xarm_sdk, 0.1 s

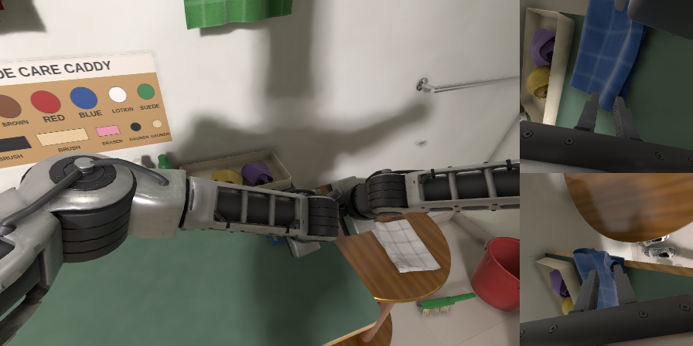R 519 -250 824, 60 13 -79, -77 -17 -62, 24. L 492 -130 824, 62 6 -79, -76 -22 -61, 24. Base. Head -10 37. Camera 126 -15 1266, 79 -14 -60, -17 -99 0
right.set_servo_cartesian([518.7, -249.7, 824.2, -141.9, 0.2, -77.7])
right.set_gripper_position(182)
left.set_servo_cartesian([492.5, -129.9, 823.5, -142.0, -4.9, -77.9])
left.set_gripper_position(182)
base.move(0.0, 0.0, 0.0)
head.move(-9.9, 36.9)

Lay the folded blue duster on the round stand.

right.set_servo_cartesian([509.0, -252.4, 832.9, -142.0, 0.2, -77.7])
left.set_servo_cartesian([482.7, -131.5, 832.2, -142.1, -4.9, -77.8])
base.move(0.0, 0.1, 0.0)
